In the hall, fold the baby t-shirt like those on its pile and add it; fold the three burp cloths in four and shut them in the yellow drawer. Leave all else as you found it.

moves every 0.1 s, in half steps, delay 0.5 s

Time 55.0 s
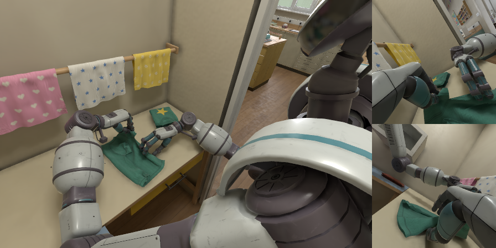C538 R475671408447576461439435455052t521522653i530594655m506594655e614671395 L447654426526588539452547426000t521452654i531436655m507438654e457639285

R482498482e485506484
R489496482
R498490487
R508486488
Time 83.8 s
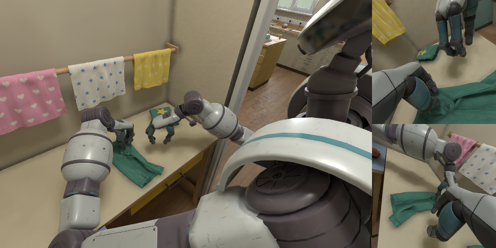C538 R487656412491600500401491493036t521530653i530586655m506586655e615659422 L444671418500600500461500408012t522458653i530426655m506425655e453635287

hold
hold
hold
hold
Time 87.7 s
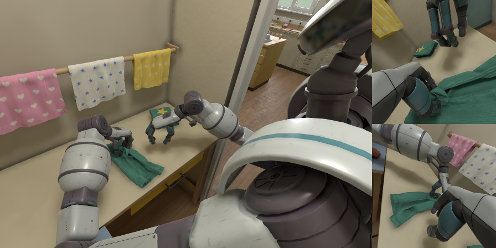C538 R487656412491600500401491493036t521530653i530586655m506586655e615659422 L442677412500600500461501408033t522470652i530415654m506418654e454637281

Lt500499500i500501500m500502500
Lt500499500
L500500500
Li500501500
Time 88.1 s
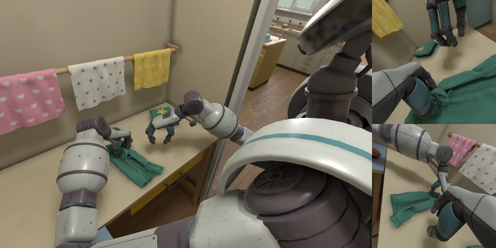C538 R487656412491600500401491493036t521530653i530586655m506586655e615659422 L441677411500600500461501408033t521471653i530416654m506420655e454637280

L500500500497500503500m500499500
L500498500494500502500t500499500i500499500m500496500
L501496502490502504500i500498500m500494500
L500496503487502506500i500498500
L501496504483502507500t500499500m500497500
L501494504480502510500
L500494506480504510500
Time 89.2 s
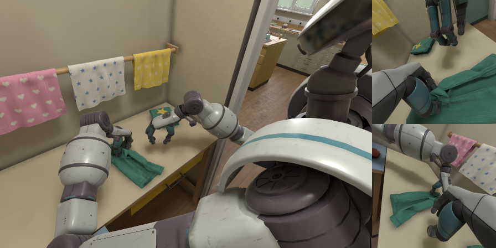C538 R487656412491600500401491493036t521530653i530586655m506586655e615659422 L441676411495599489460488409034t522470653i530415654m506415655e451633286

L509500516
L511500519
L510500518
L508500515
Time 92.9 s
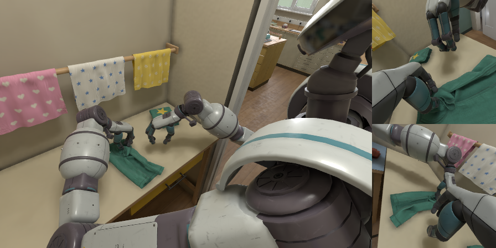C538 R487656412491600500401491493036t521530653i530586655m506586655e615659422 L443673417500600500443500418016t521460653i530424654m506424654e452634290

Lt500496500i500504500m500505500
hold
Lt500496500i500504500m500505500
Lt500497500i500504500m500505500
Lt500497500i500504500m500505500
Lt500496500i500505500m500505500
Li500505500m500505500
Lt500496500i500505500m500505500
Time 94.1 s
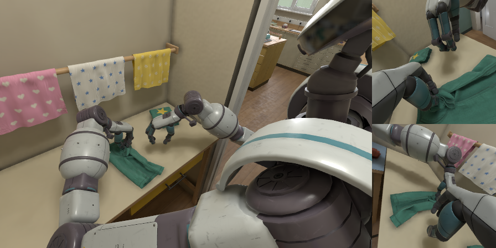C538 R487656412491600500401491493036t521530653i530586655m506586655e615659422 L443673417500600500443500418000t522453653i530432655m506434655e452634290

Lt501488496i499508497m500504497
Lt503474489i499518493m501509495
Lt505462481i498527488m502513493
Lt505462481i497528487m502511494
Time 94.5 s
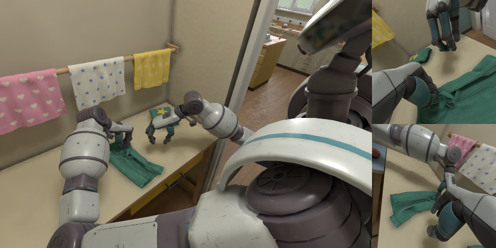C538 R487656412491600500401491493036t521530653i530586655m506586655e615659422 L443673417500600500443500418000t521451654i530437655m506439655e452634290

Lm500510494
hold
Li497526487
hold
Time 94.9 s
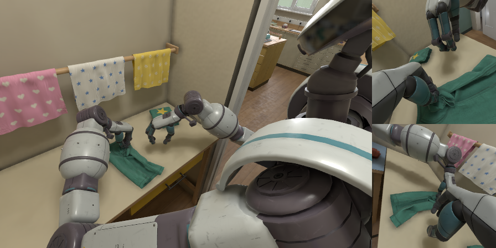C538 R487656412491600500401491493036t521530653i530586655m506586655e615659422 L443673417500600500443500418000t521447653i532437655m506442653e452634290

Lt506463481
hold
hold
hold
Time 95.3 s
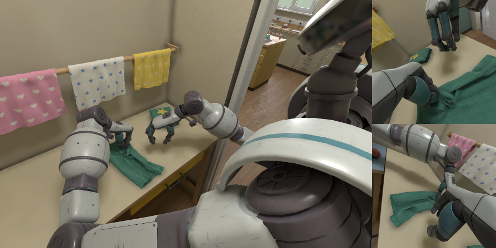C538 R487656412491600500401491493036t521530653i530586655m506586655e615659422 L443673417500600500443500418000t521447653i531438655m507443653e452634290

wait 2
L497496497502500499500
L495492494503500497500
L491488492505498496500
L489486491506498498500e494496481
L488484489507496496500e494496478
L488486489506496495500
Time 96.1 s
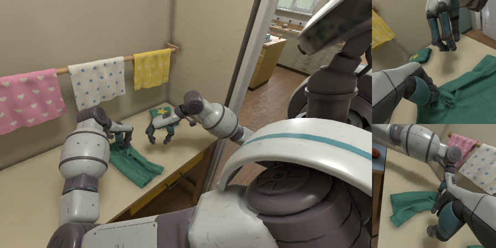C538 R487656412491600500401491493036t521530653i530586655m506586655e615659422 L443672416500600501443501418000t521446653i531437655m507443653e452634290

L491488489505498496500
L493492492503498497500
hold
L500500500502500499500t501502501i499499500m499493502
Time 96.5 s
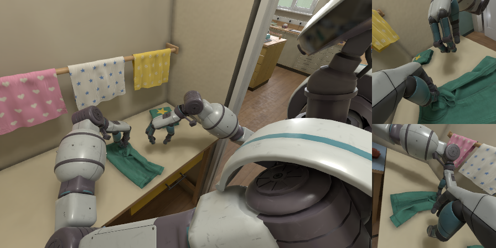C538 R487656412491600500401491493036t521530653i530586655m506586655e615659422 L440670415503600505444505417000t521446653i531437655m507443653e451633286

hold
L500500500t500502500i499499499
Li500501499m499496501
Lt501499499i500502499m500499500
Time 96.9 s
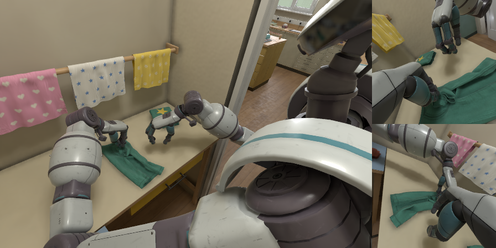C538 R487656412491600500401491493036t521530653i530586655m506586655e615659422 L439668413505600507446509416000t521446653i531437655m507443653e451633284

Lt502493497i500506498m500502499
Lt501494498i500504498m500502499
Lt501498499i500502499m500501499
Ri500499500m500498500
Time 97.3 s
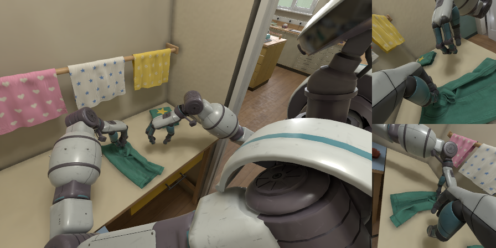C538 R487656412491600500401491493036t521530653i530586655m506586655e615659422 L439668413505600508446509416000t520449653i530434655m506436655e451634284

R500500497t500504500i500495500m500495500 L500498500500498500500t501503500i500498500m500496500
R500502494500498500500t500505500m500494500 L497496500498494501500t501513501i500487501m500486501
R502504490500494500500i500495500m500494500 L496494501498488501500t501522501i501479501m500481501
R505504488500494500500t500504500i500496500 L494492502500486500500t500520500i500481500m501484500
R505506485500492500500t500504500 L494492502500482500500m500488500
R504506480500490500500t500505499i500496499m500498499 L491490502498478501500t500505500m500494500
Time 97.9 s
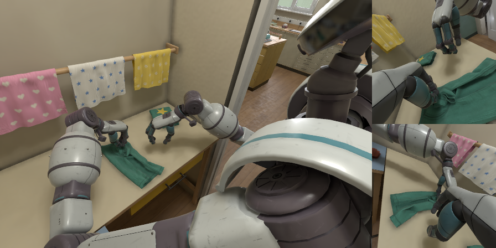C538 R487656412491600500401491493034t521530653i530585655m506584655e615659422 L439667413505600508446509416000t520449652i531434655m505436654e451634284

R504508478500490500500t500499500i500499500m500500499 L491488502498474501500t501501500i499499499
R506510476500488500500t500500501 L490486504498472501500i499500500m500499500
R504512475500488500500m500501500 L491490505498470501500
R504510475500488500500t500501500m500500501 L492492507498468501500
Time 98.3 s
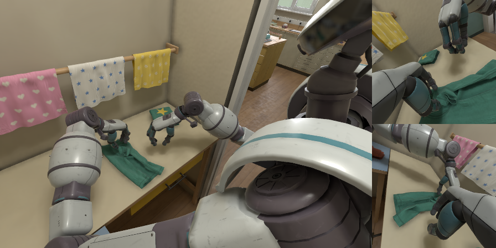C538 R487657410491600499401491489022t522536653i530579655m506578655e616659422 L438666414504600507455508411035t521470653i531414655m506416654e451634282

R503512476499486498500 L492496507498468501500
R503512476499486498500 L492496507497470503500
R501512477498488501500 L495498507497470500500
R501512477498488501500 L495500507497468500500
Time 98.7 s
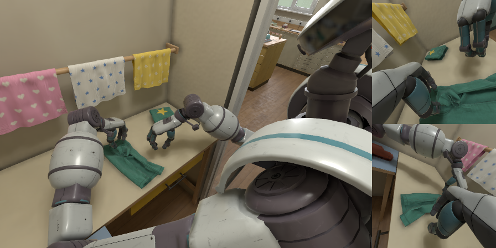C538 R488659405491600499402491481021t521537654i530578655m506578654e617659422 L436663414502600507474507404038t521471653i530412655m506413654e451634280

R501512477500486500500 L495502507498468501500
R500512479502486499500 L495502510498468501500
R500514479500488497500 L497504508497470500500
R498514480500488497500 L497504508497470500500
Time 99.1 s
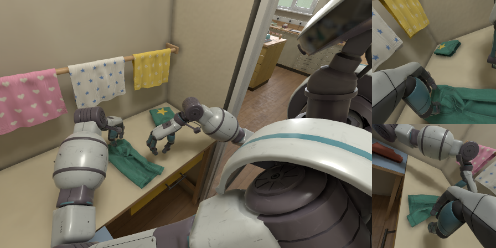C538 R489661400492600498405491471020t522538653i530578655m506578655e617659422 L434663416501600505497505400038t521471653i530413655m506413654e453636280

R498512480500488497500 L498506510498468501500
R498512480502486499500 L498508510498468501500
R497514481502486499500 L498508510498470501500
R497516481500488497500 L499508511497470500500
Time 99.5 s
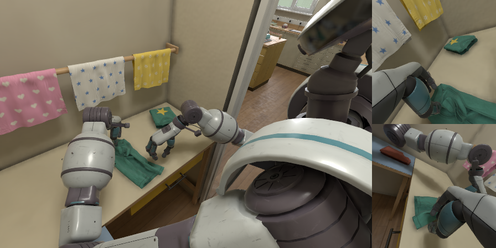C538 R489664395493600497408492462020t522538653i530578655m506578655e617659422 L433663417500600503520503402038t521471653i530413655m506413654e455639281

R498514483500490497500 L501510510497472500500
R498512486500490497500 L502512509498476501500
R496510490502492499500 L501510507498480501500
R496508490502492499500 L501508507498482501500
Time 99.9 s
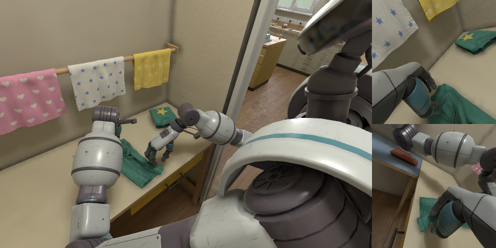C538 R489666391494600498412494453020t522538653i530578655m506578655e615659423 L432664419500600502542502409038t521471653i530413655m506413654e459642285

R498506491 L500506506498486501500
R499506496499496498500 L501508504500490500500
hold
hold
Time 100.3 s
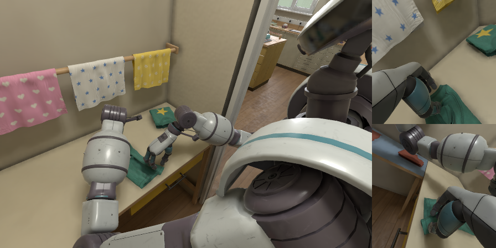C538 R488669388496600498415496447020t522538653i530578655m506578655e612659423 L433667421500600501558501418038t521471653i530413655m506413654e462645289

hold
R499502498 L497502500498498501500
R497506500 L496506498500496500500
R496510501502500499500 L493512498500496500500
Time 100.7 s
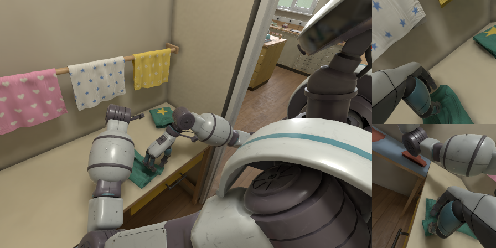C538 R488670387497600498417497444020t522538653i530578655m506578655e611659423 L433668422500600500564500423038t521471653i530413655m506413654e464647292

R494512502 L490518495500494500500
R494512502502500499500 L492518497500492500500
R496514501 L493520498500492500500
R499514498 L497520500
R502514499 L500522500
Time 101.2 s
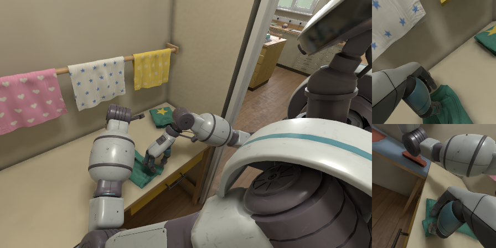C538 R488671387497600498417497444020t522538653i530578655m506578655e611659423 L432669422500600500565500424038t521471653i530413655m506413654e465647292

R500514500 L500522500
R500514500 L500520500
R500512500 L500516500
R500508500 L500512500
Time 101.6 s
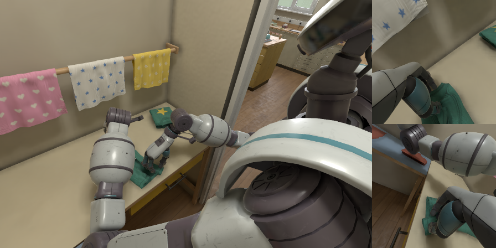C538 R487674387498600499417498445020t522538653i530578655m506578655e611659422 L430673421500600500569500428038t521471653i530413655m506413654e466648291

Lt500500501
R498506501
Rm500501500 Lt501501501
L497510500
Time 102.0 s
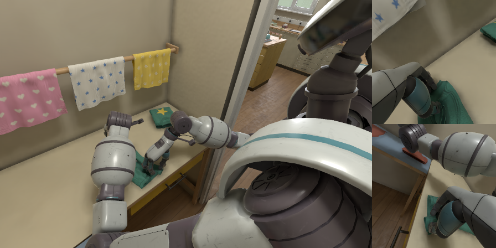C538 R487677387498600499417498444020t521538653i530578655m506578655e612659422 L431677421500600500569500428038t521471653i530413655m506413654e467649291

Lt501499500i500502500m500502500
Rm499501500 Lt500495500i500506500m500505500
L498510501
L497510503i500506500m500505500
R498506501500500500500t501499501 L496510501t501500500i500506500m500505500
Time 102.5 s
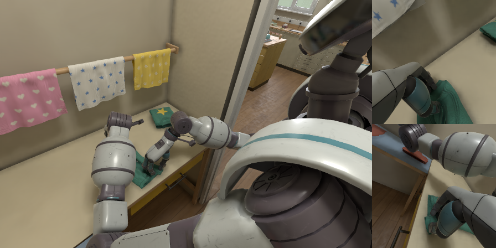C538 R487677387498600499417498444020t521538653i530578655m506578654e612659422 L431677421500600500569500428037t521470653i530413655m506413654e467649291

Li500506500m500505500
Li500506500m500505500
Rm501501500 Li500506500m500505500
Rt502498500 Li500506500m500505500
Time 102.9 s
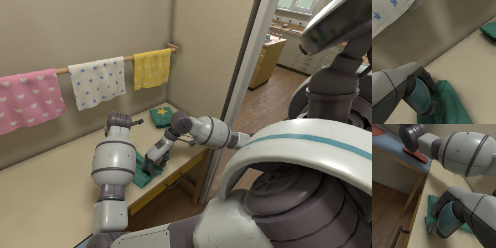C538 R487677387498600499417498444020t521538653i530578655m505578654e612659422 L431677421500600500569500428030t520469653i530419655m506418654e467649291

Li500506500m500505500
Rm500500501 Li500507500m500505500
Li500507500m500505500
R498506501 Li500507499m500505500
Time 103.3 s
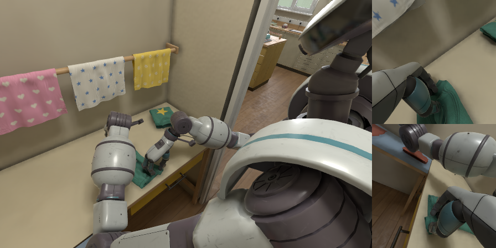C538 R487677387498600499417498444019t521538653i530578655m505578654e612659422 L431677421500600500569500428024t521470653i530426655m506424655e467649291

Li500506499m500505500
Lm500505500
Lm500506500
Lt501490499i500504499m500502499
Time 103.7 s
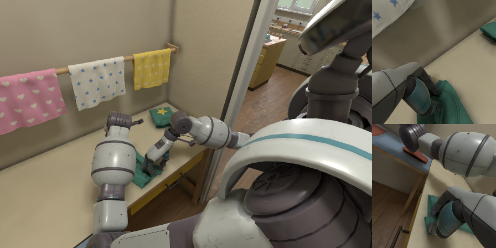C538 R487677387498600499417498444020t521538653i530578655m506578654e612659422 L431677421500600500569500428017t521470653i530434656m506431655e467649291

Lt502475494i499512495m501506496
Rm500501500 Lt504461487i499520490m501510494
Lt505463485i499521489m501511494
Lt505463485
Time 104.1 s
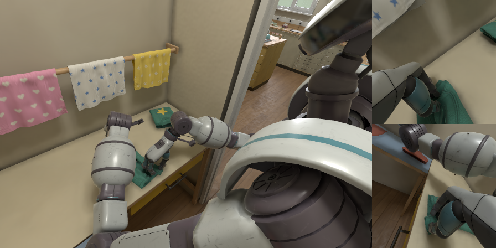C538 R487677387498600499417498444020t521538653i530578655m506578655e611659422 L430677421500600500569500428010t521469653i530441654m506437655e467649291

Lt505463485m501505498
L496508501t505462485m501506498
hold
L497508503
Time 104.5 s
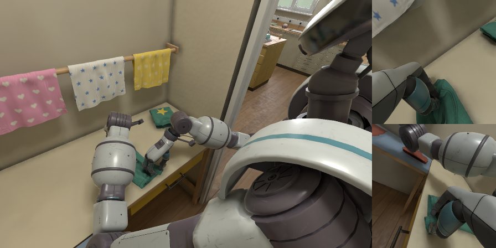C538 R487677387498600499417498444020t521538653i530578655m506578654e612659422 L431677421500600500569500428000t521461652i529443653m506445650e467649291

Rt501498501 L497508503
hold
L497508503
Rm499501501 L495508504
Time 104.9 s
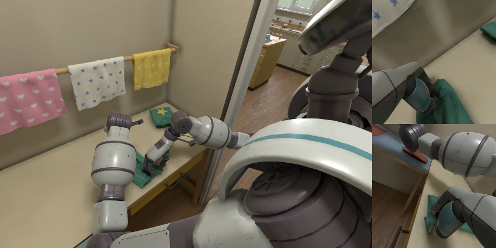C538 R487677387498600499417498444020t521538653i530578655m506578654e611659422 L430677421500600500569500428000t521461653i529443653m509444652e467649291

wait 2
Rm500501500 L496508501
hold
L497508503
hold
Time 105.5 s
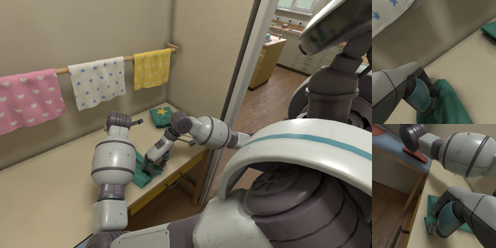C538 R487677387498600499417498444020t521538653i530578655m505578655e611659422 L430677422500600500569500428000t521461653i529443653m509444652e467649292

hold
Rm501501500
hold
hold
L498506501500500500500t504466487i499517491m498505497
